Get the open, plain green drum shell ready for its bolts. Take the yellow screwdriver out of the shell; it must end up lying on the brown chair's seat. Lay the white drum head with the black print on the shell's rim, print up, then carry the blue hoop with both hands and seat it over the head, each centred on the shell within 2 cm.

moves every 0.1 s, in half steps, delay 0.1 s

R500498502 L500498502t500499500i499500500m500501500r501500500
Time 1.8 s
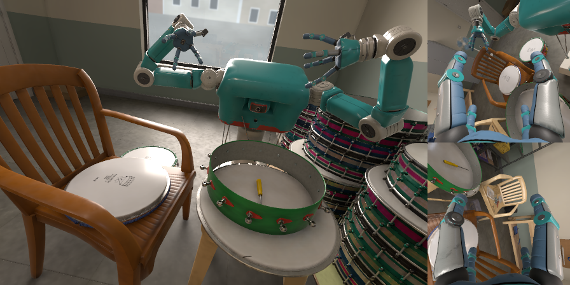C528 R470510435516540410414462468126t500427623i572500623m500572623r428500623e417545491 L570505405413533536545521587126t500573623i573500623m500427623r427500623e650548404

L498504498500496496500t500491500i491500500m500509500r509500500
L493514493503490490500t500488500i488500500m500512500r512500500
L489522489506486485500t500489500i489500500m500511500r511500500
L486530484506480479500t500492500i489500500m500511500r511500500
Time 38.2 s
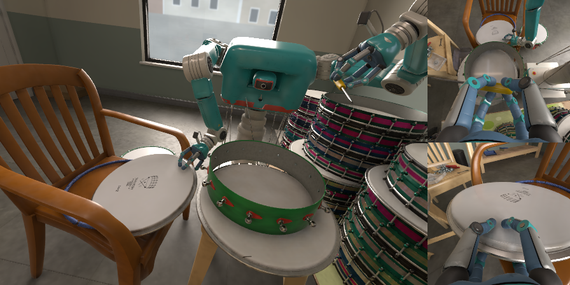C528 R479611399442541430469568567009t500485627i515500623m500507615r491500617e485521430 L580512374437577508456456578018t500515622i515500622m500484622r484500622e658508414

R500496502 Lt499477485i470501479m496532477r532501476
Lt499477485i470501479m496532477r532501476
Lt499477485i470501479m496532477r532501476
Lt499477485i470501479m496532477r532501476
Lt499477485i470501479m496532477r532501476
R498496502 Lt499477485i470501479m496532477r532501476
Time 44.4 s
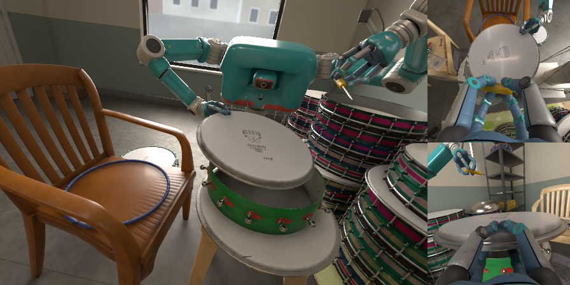C528 R514558412555483419455576453002t500492627i510500624m500507619r492500619e434516461 L580512374437577508456456578018t500515622i515500622m500484622r484500622e658507414

R500518502 Lt499478485i471502480m496532477r533501476
R500530502498500498500 Lt499477485i471502480m496532477r533501476
R500536502 Lt499478485i471502480m496532477r533501476
R502534502 Lt499478485i471502480m496532477r533501476
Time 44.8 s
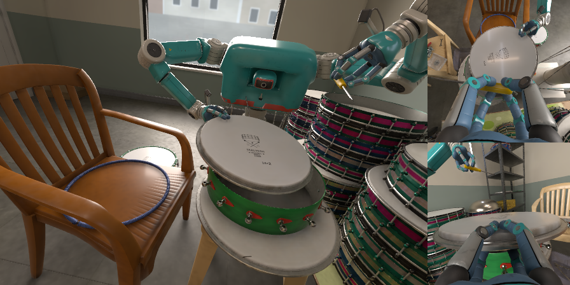C528 R514563412555482419455576453002t500492627i510500624m500507619r492500619e435519460 L580512374437577508456456578018t500515622i515500622m500484622r484500622e658507414

R502530502e511524489 Lt499478485i471502480m496532477r533501476
R500526502500500500500 Lt499478485i471502480m496532477r533501476
R500524504502500502500m500494498 Lt499478485i471502480m496532477r533501476
R498522504504500502500t500511495i492500497 Lt499478485i471502480m496532477r533501476
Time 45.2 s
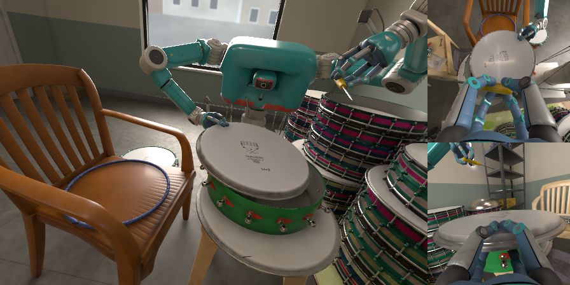C528 R514570413555483419455576453001t500492627i510500624m500506619r492500619e437524458 L580512374437577508456456578018t500515622i515500622m500484622r484500622e658507414

R498522504506500503500t500512495 Lt499478485i471502480m496532477r533501476
R498522504506500503500 Lt499478485i471502480m496532477r533501476
R499524506506500503500t500512495 Lt499478485i471502480m496532477r533501476
R500524504506500503500t500512495i492500497 Lt499478485i471502480m496532477r533501476
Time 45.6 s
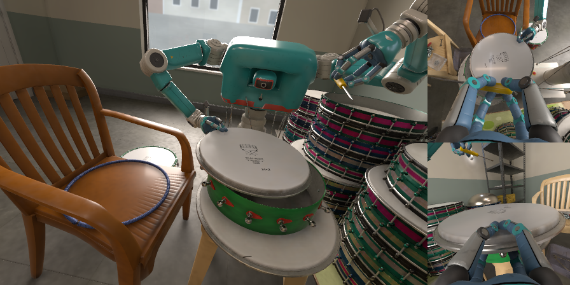C528 R513576413556487418453576456000t500493627i510500625m500506620r492500619e437527459 L580512374437577508456456578018t500515622i515500622m500484622r484500622e658507414

R500522504507500505500 Lt499478485i471502480m495532477r533501476
R500522504509500505500t500513495m500494498 Lt499478485i471502480m495532477r533501476
R500524504509500505500 Lt499478485i471502480m495532477r533501476
R500520502510498503500t500514494i491500497m500494499 Lt499478485i471502480m495532477r533501476
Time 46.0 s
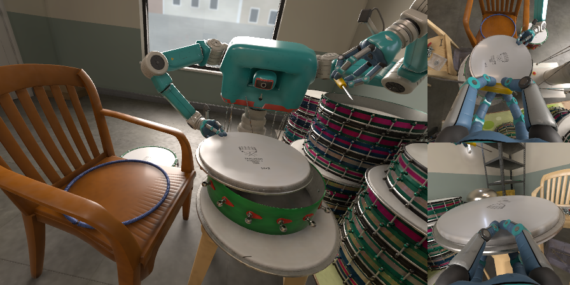C528 R513581413556492417450577459001t500492628i510500625m500506621r490500619e438529459 L580512374437577508456456578018t500515622i515500622m500484622r484500622e658507414

Rr511500494 Lt499478485i471502480m495532477r533501476
R500506504t500515493i490499497 Lt499478485i471502480m495532477r533501476
R500504504508500503500 Lt499478485i471502480m495532477r533501476
Lt499478485i471502480m495532477r533502476
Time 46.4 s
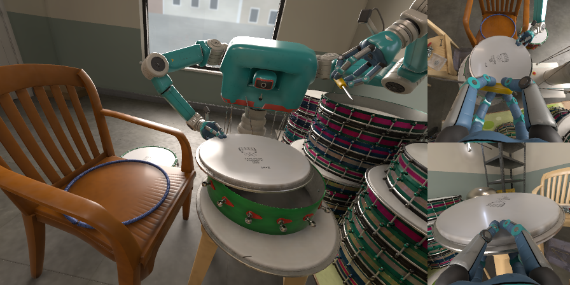C528 R513582413556492417450576459003t500492628i511500626m500508623r489500620e438530459 L580512374437577508456456578018t500515622i515500622m500484622r484500622e658507414

Lt499478485i471502480m495532477r533502476
Rt500508497i495500498m500496498r506500497 Lt499478485i471502480m495532477r533502476
Rt500499500i500500499m500499500r501500500 Lt499478485i471502480m495532477r533502476
Rt500499500i502500500m500501500r499500500 Lt499478485i471502480m495532477r533502476
Rt500498500i503500500m500502500r498500500 Lt499478485i471502480m495532477r533502476
Rt500498500i503500500m500504500r497500500 Lt499478485i471502480m495532477r533502476
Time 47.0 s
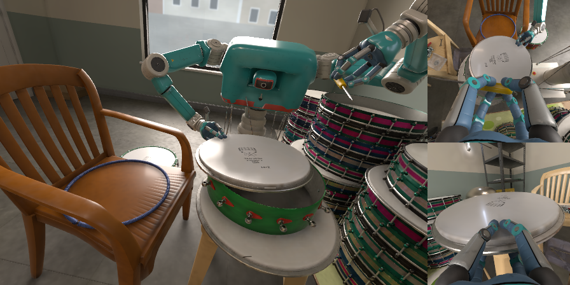C528 R513583414556493417450576460007t500489629i512500626m500509624r488500621e438530459 L580512374437577508456456578018t500515622i515500622m500484622r484500622e658507414

Rt500492498i506500498m500508499r491500500 Lt499478485i471502480m495532477r533502476
Rt500484496i513500496m500518499r479500501 Lt499478485i471502480m495532477r533502476
Rt500476492i521500495m500523500r467500501 Lt499478486i471502481m495532477r533502476
Rt500479495i528500494m500526500r468500501 Lt499478486i471502481m495532477r533502476
